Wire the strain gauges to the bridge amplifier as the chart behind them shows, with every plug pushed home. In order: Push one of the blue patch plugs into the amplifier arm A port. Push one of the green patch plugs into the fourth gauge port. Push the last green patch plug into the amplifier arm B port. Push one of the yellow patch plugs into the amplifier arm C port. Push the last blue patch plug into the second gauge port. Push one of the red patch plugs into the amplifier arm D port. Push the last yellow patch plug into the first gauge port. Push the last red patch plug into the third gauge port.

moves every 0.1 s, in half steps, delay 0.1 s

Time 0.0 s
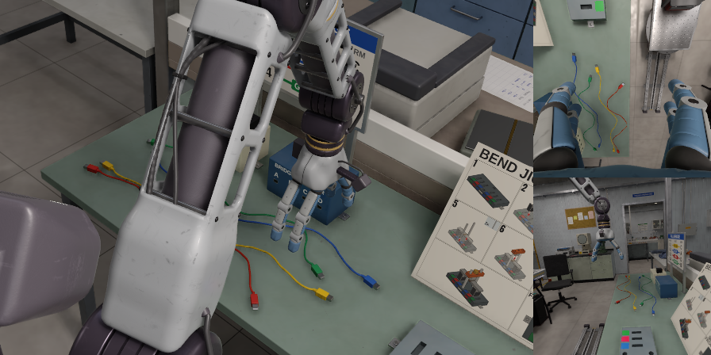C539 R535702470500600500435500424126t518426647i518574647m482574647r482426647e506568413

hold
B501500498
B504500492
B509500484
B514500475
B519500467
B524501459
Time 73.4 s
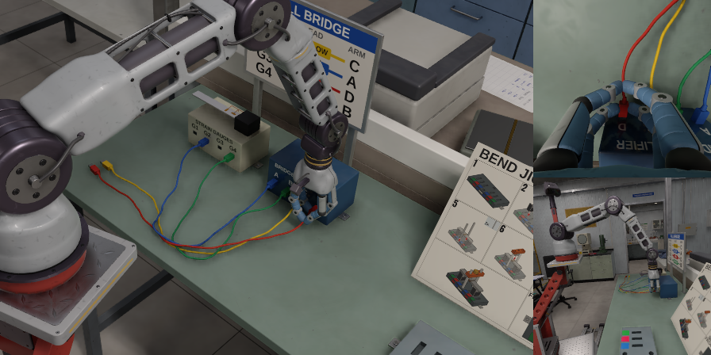C539 R544771546499600499418500557000t518496647i518506647m482514646r482490645e503630512

R518498520
hold
Rm500459473
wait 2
R506498509t500527482i500462472m500463477r500534479
R500498503t500511492i500481487m500478489r500518491
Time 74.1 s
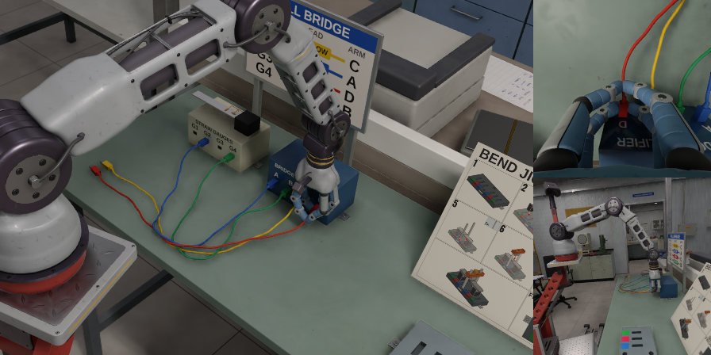C539 R545771546499600499417500556000t518496647i518506647m482514646r482490645e503631513

R500498500t500491499i500505498m500499499r500498500
R499496502t500484500i500515500m500507501r500490502
R497480500t500484500i500518501m500508500r500489501
R490464500t500490501i500513502m500507501
R467448494500494500500t500498500i500505501m500503500r500497500
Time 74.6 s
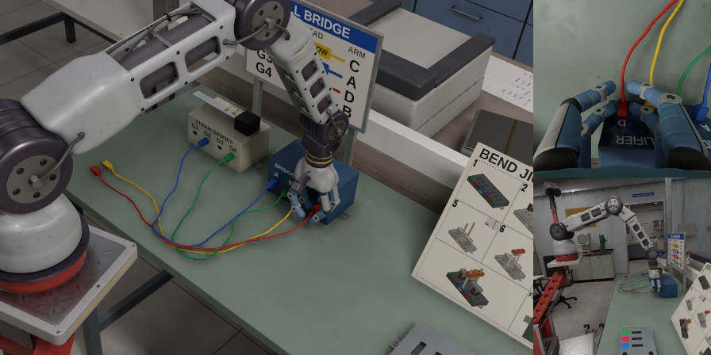C539 R544768546500600500417500556024t519479646i518519646m482520647r482480646e502626512

R438446490500488500500i500500501
R411458493500476500500i500499500m500499500
R396476502499466502500
R389492514499458502500
R388498526500458500500
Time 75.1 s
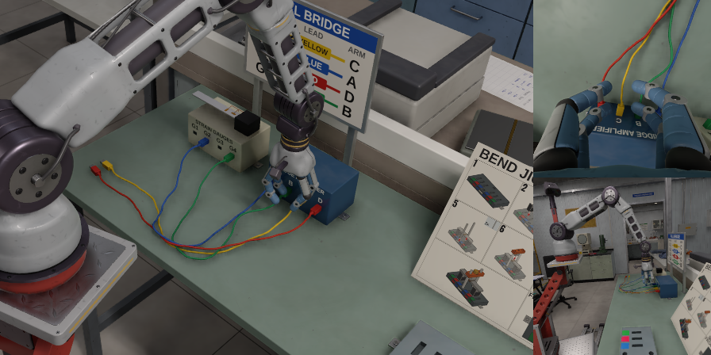C539 R525758546500600500408500540026t519479646i518521647m482521647r482478646e491611515

R391502535500458500500
R392502541499458502500
R394504545499458502500
R393506546502458501500
R393506546502458501500
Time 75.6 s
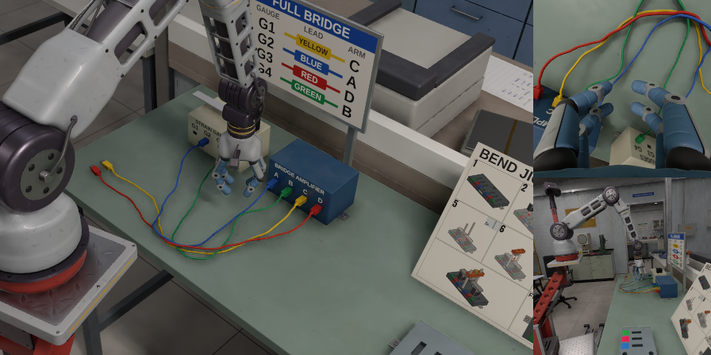C539 R498759556500600500400500503026t519479646i518521647m482521647r482478646e474608526

R396506546500458500500
R396506549500460500500
R398506550499460502500
R398508550499458502500
R397510552502458501500
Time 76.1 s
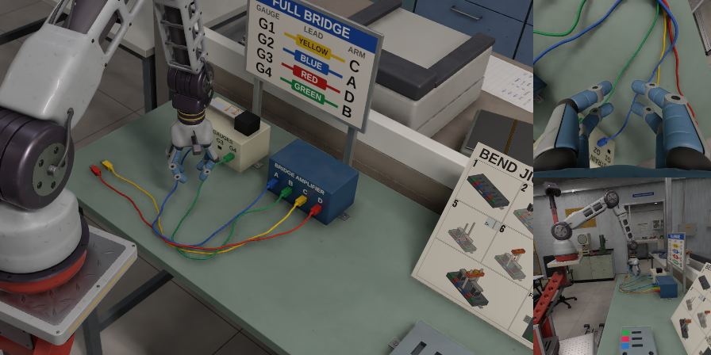C539 R471760568500600500405500467026t519479646i518521647m482521647r482478646e456609536

R395510550502458501500
R398510550500458500500
R398514550500458500500
R398516550502460501500
R400520547500460503500
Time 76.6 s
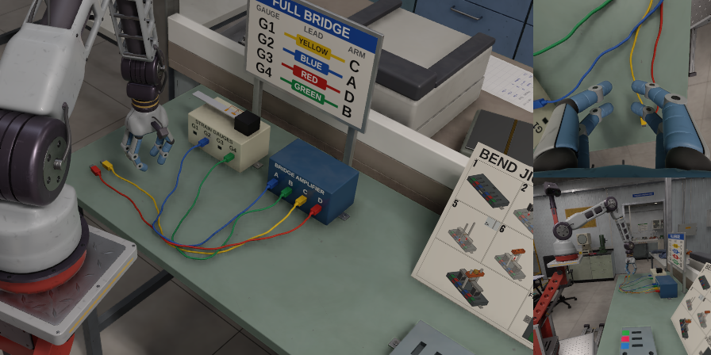C539 R445763581501600500424500435026t519479646i518521647m482521647r482478646e436614544

R410526544500464500500
R430532536500474500500
R451532524502486501500
R477522511502494501500
hold
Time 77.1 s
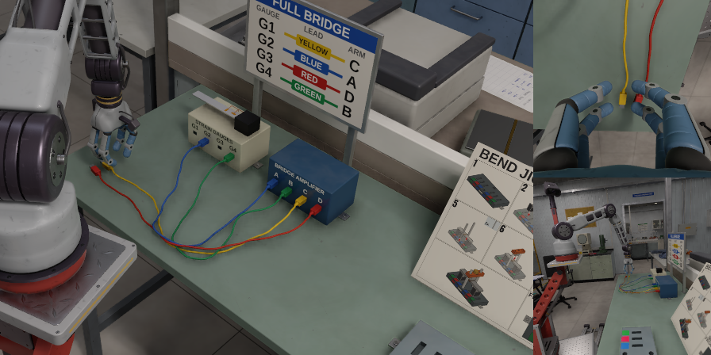C539 R426771590500600500441500419026t519479646i518521647m482521647r482478646e425622548

R502500501
hold
R501500498t500501500i500498500m500498500
R506508492500502500500t500504500i500496500m500496500r500504500
R514516483500504500500
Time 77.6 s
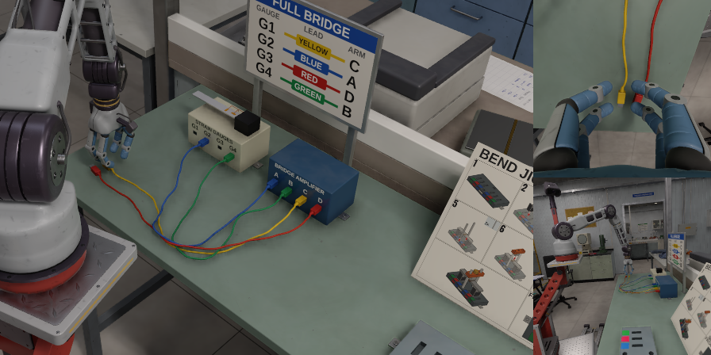C539 R426771589500600500441500419023t519480646i518520647m482519647r482479646e425623548

R518522478500506500500t500501500i500499500m500499500r500501500
R516526477500506500500t500504499i500493498m500492498r500506499
R510528485t500501500i500499500m500499500r500500501
R506528492500502500500t500503499i500496499m500495498r500504499
R503524500t500512496i500483493m500483493r500517493
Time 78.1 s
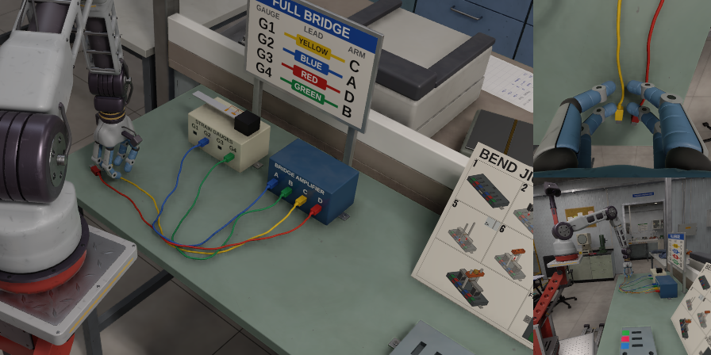C539 R430778585500600500438500421015t519484646i518515646m482514646r482483646e428627549

R500520500t500501501i500499501m500498501r500502501
Rt500501502i500500502m500500503r500500502
Rt500500502i500502503m500502503r500499503
Rt500504501i500498501m500498501r500503501
R502502501500502500500t500505500i500496500m500496500r500505500
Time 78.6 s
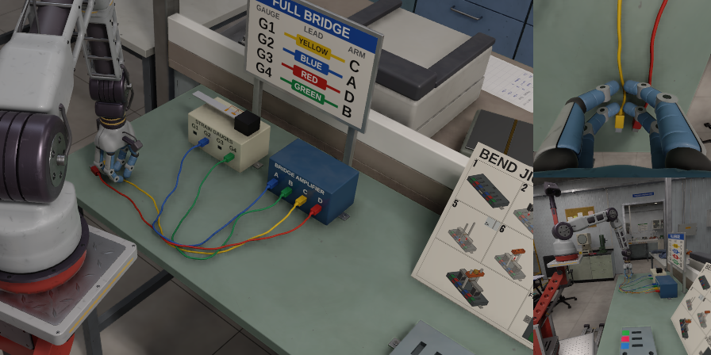C539 R430780585500600500438500422003t519490647i518509646m482508646r482489647e428629550

R510502507500508500500t500505500i500496500m500495500r500501500
R517502514500516500500t500505500i500495500m500495500
R523502519500520500500t500505500i500495500m500494500r500499500
R523502519500520500500t500498500i500501500m500502500r500502500
R515502513500514500500t500492499i500505499m500507499r500500499
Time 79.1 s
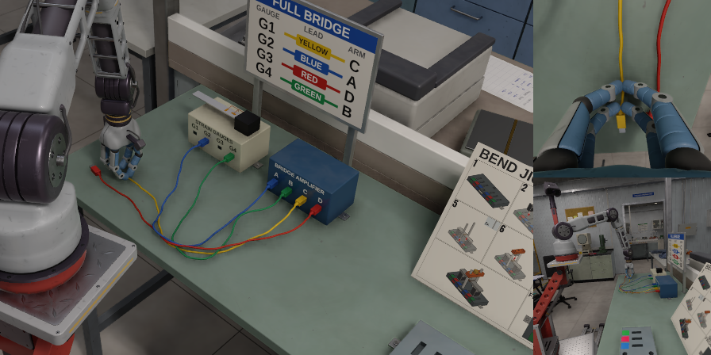C539 R434780588500600500429500430000t519495648i518507648m482505648r482489647e431630550

R508500506t500488498i500510498m500512498r500496499
R502500501t500489499i500514498m500516498r500491499
Rt500491500i500512500m500515499r500490500
Ri500506501m500507501
Rm500501501
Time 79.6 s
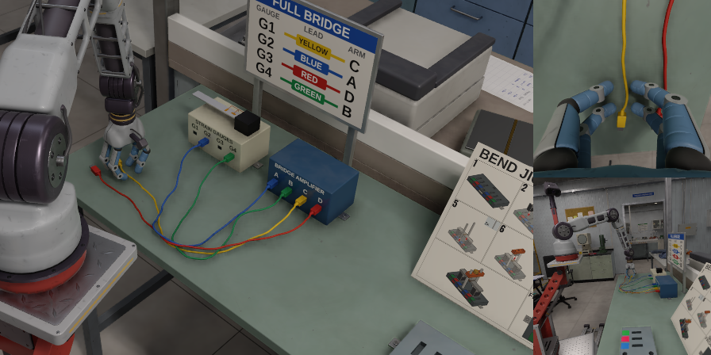C539 R435780589500600500427500432026t519479646i518521646m482523645r482481646e431630550

Rm500498501
R500498500
R499490502500498500500
R495480507500494500500
R489468512500490500500
R486464517500486500500
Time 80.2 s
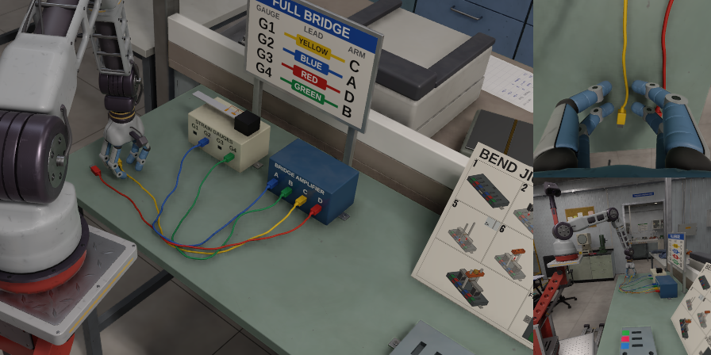C539 R434777590500600500429500430027t519479646i518521646m482521646r482479646e430628549

R483466520500486500500
R484474518500490500500
R489484512500494500500
hold
hold
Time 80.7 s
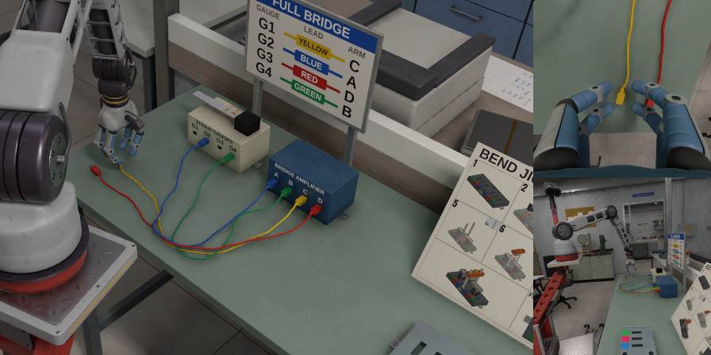C539 R431771594500600500435500424027t519479646i518521646m482521646r482479646e428624548

hold
R498510499500512500500
R497520500500524500500
R496524499500530500500
R498524499500530500500
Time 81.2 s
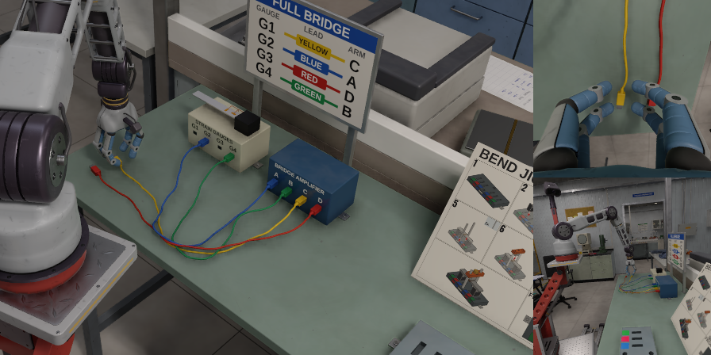C539 R430774594500600501426500433027t519479646i518521646m482521646r482479646e428627549

R498526499499522502500
R500526500499512502500t500501500i500499500m500499500r500501500
R500522500500504500500t500505500i500495500m500495500r500505500
R500518500
R500510500t500505500i500495500m500495500r500505500
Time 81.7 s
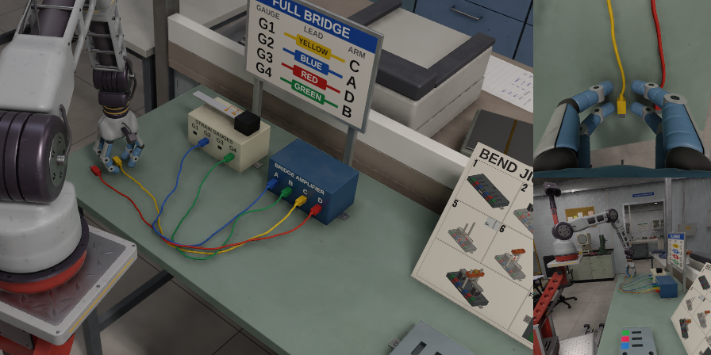C539 R430780594500600500419500441019t519483646i518518646m482518646r482483647e428632551

Rt500505500i500495500m500495500r500505500
Rt500505500i500495500m500495500r500505500
Rt500505500i500495500m500495500r500505500
Rt500505500i500495500m500500499r500500499
Rt500505500i500495500m500501499r500500499
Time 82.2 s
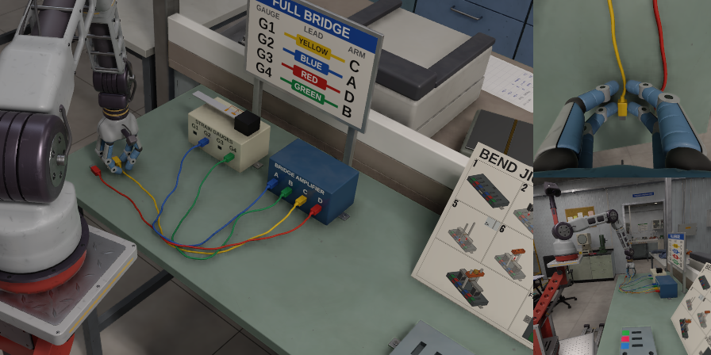C539 R430780594500600500419500441006t519490646i518512647m482514647r482486647e428632551

Rt500505500i500494499
Rt500505500i500494500
Rt500505500i500494500
Rt500506499i500493499
Rt500506499i500494499
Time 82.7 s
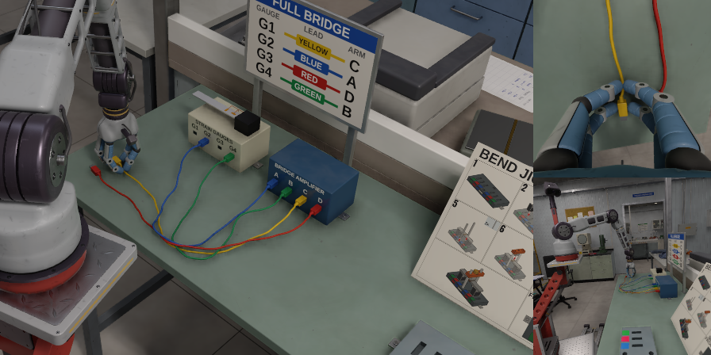C539 R430780594500600500419500441000t519494648i518509648m482515646r482485647e428632551

Rt500514493i500480490m500484494r500517493
Rt500525485i500464477m500468483r500532483
Rt500532477i500454464m500459473r500541472
Ri500456466r500540473
hold
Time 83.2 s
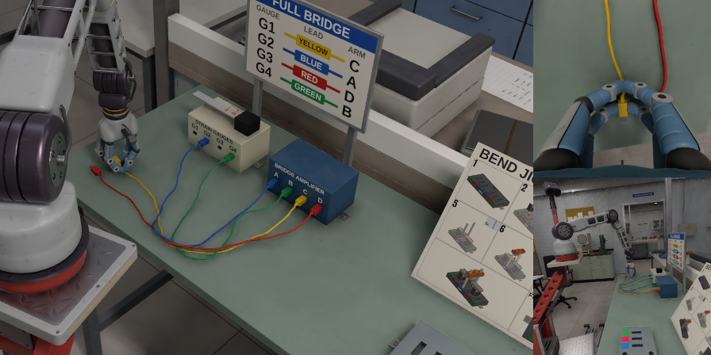C539 R430780594500600500419500441000t519497647i518506647m482513646r482489645e428632551

R500492500
R500478500
R502460501500506500500
R504444501500516500500
R509438501500526500500
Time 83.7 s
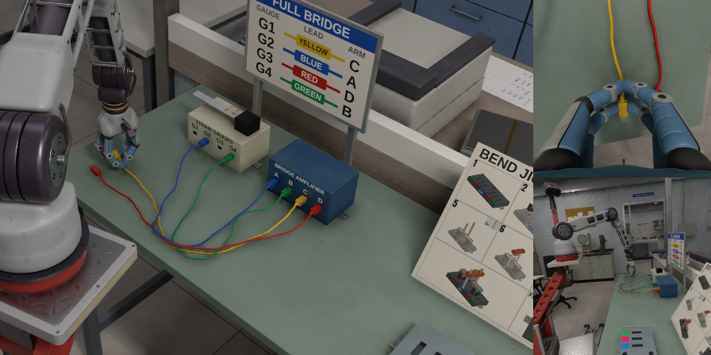C539 R430773594500600500416500445000t519498646i518507647m482513645r482489645e428626549

R510442503500534500500
R517448504500540500500
R521450505500542500500
R527454507500540500500
R531460508499540502500
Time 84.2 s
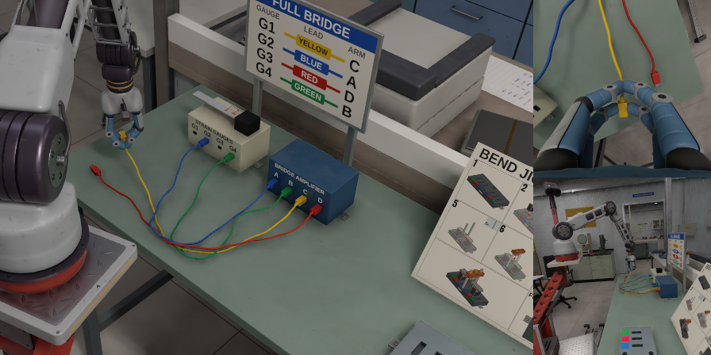C539 R435759595500600501403500476000t519498646i518507647m482513645r482489645e431615545

R540470509499540502500
R546478511498540499500
R548486512498540499500
R550492513500542500500
R551498514500542500500
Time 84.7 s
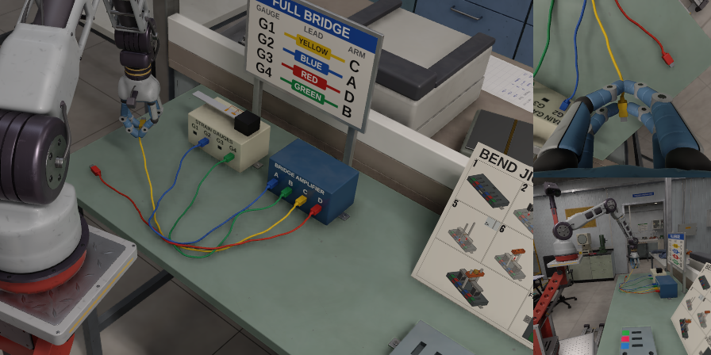C539 R446754598500600500401500512000t519498646i518507647m482513645r482489645e438614543

R551504514500540500500
R550510516500540500500
R546518518500540500500
R540526519500540500500
R530536519500540500500
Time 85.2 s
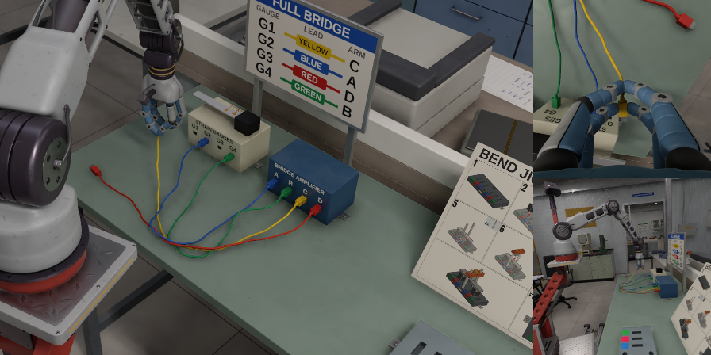C539 R458757602500600500411500546000t519498646i518507647m482513645r482489645e445620544

R523544519501538498500
R518554520501534498500
R516552519500526500500
R513544517500514500500
R509530511
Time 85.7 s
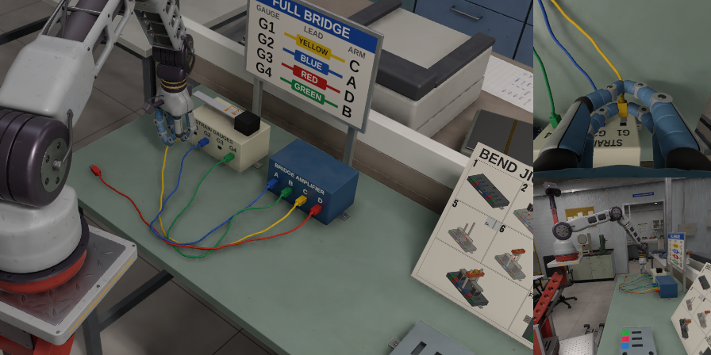C539 R463769606500600500426500567000t519498646i518507647m482513645r482489645e448633548

hold
hold
R500498500
hold
R504498505498502503500
R511496513490504510500
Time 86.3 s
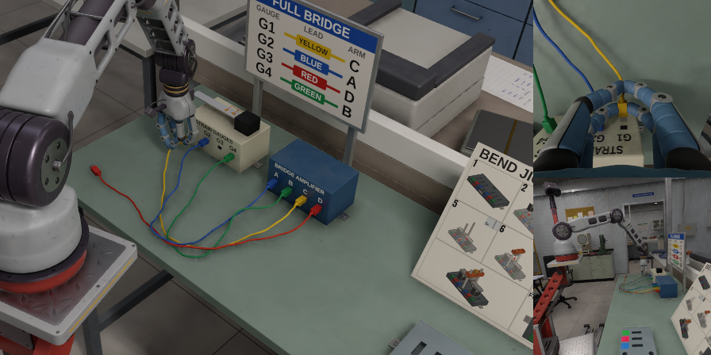C539 R464771607500600500426500567000t519498646i518507647m482513645r482489645e449636548

R516494519487504511500
R513496517493502507500
R509498511
R507502507
R507500507
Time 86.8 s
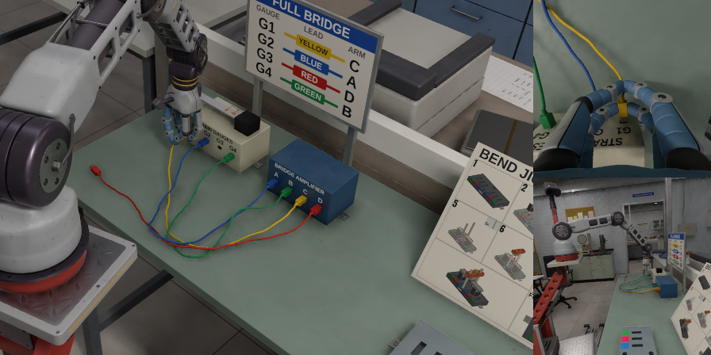C539 R467770610494600494428500569000t519498646i518507647m482513645r482489645e452642549

R507498507
R507500507
R504500508500500500500
R504498505
R502498504
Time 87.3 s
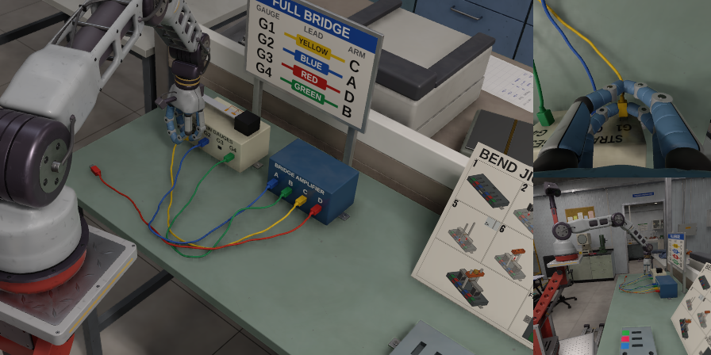C539 R468771611494600493428500569000t519498646i518507647m482513645r482489645e452643549

hold
hold
R504498505
R507498510
R511498513
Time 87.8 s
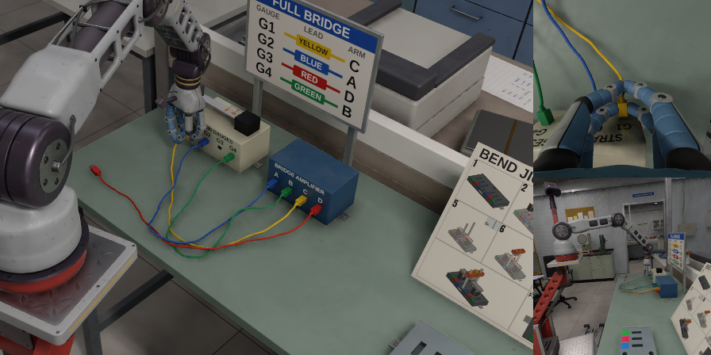C539 R468771612494600493428500569000t519498646i518507647m482513645r482489645e452644549

R511498515
R514496518
R516496519
R511498515
hold
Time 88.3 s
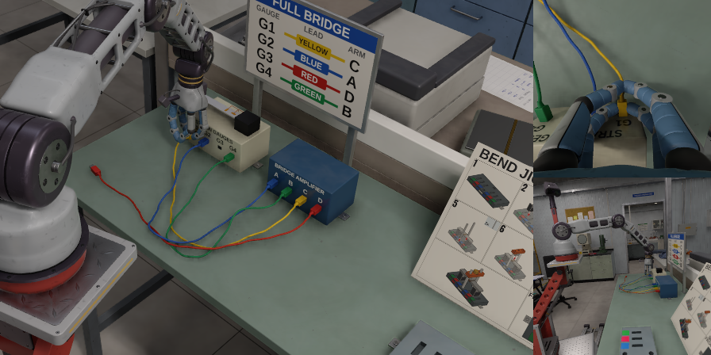C539 R469771613493599492428501569000t519498646i518507647m482513645r482489646e453646549

R510496514
hold
Rt500529480
R506496509t500522485i500465475m500467480r500533480
R500496503t500502495i500487491m500486493r500513493
R499496502t499485500i500510498m500505500r500495500
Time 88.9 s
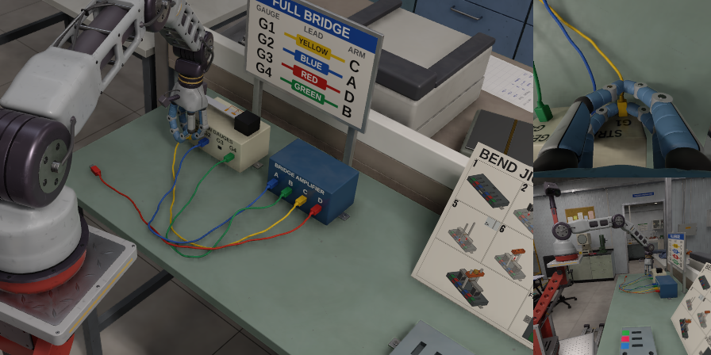C539 R469771613493600493428500569000t519497646i518506647m482513646r482488646e453646549

Rt499483501i500516500m500509501r500491501
R500482500504500498500m500509501r500490501
R495466494i500509502m500506501r500493501
R481450482503494495500m500502500r500498500
R465448470503488495500
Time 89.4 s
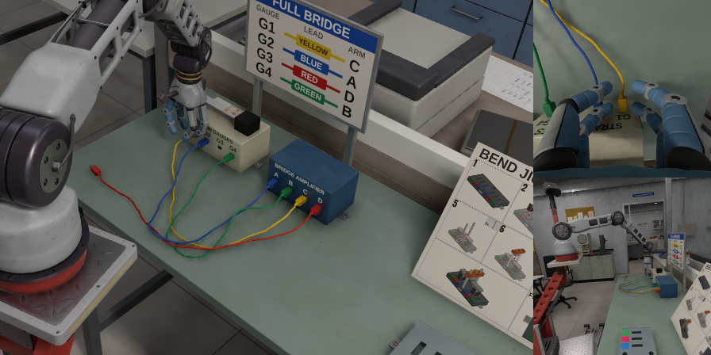C539 R468765612495600495427500568026t518479647i518521647m482522646r482478647e451637548

R453456459506478495500m500499500
R449472454505468496500i500499500
R444488455505462496500
R441496458504460498500
R439502461501460498500
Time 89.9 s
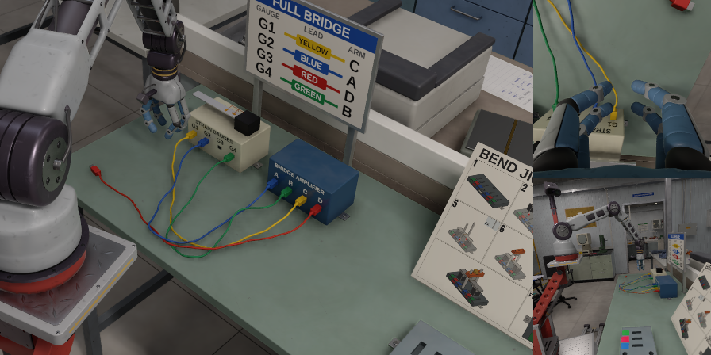C539 R454758601500600500411500546026t518479647i518521647m482521646r482478646e443619545

R438504463500458500500
R436506466500458500500
R436510466500460500500
R436512469500460500500
R436512469500460500500
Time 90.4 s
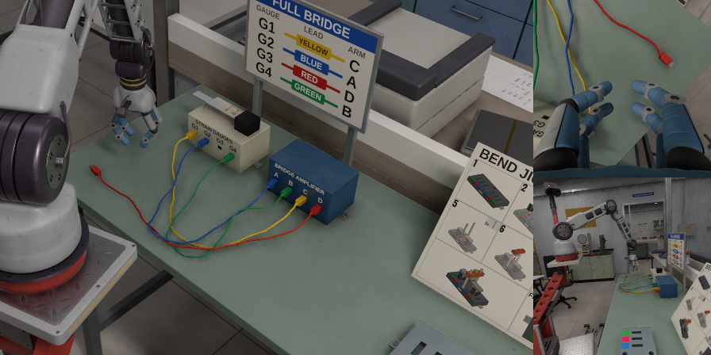C539 R438760592500600500401500511026t518479647i518521647m482521646r482478646e433615544

R438514470500460500500
R438518470500460500500
R439524471500460500500
R440530470499462502500
R453538476499470502500
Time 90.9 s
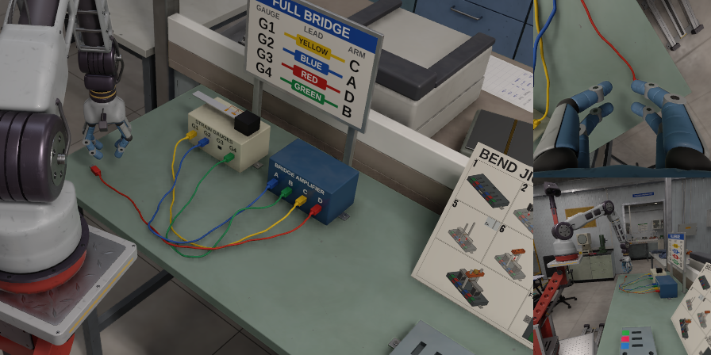C539 R422765585500600500403500476026t518479647i518521647m482521646r482478646e422615545

R466542486500480500500
R483532493500490500500
R492514497500496500500
hold
hold
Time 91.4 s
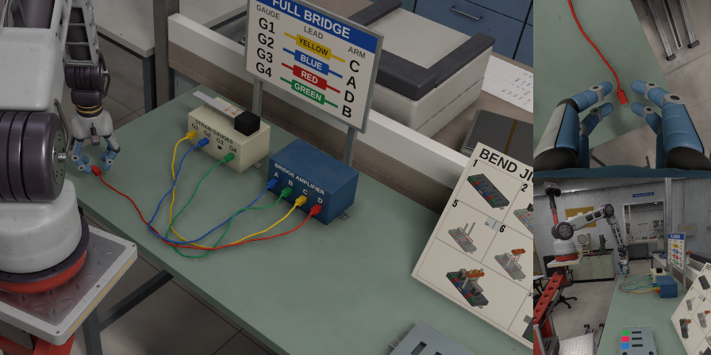C539 R418771583500600500406500466026t518479647i518521647m482521646r482478646e419620547

R503506502500490500500
R507512505500478500500
R505518506500470500500
R505516506500468500500
R504516505500466500500
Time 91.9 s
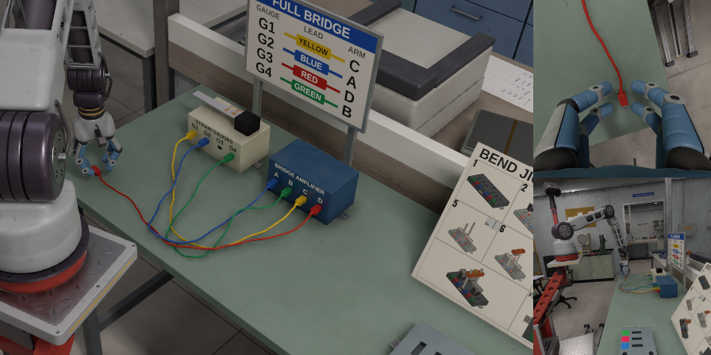C539 R419773583500600500412500452026t518479647i518521647m482521646r482478646e420622548

R503516502500468500500
R500522500500478500500
R500524500500490500500t500502500i500497500m500499500r500501500
R500522500500496500500t500505500i500494500m500495500r500505500
R500516500t500505500
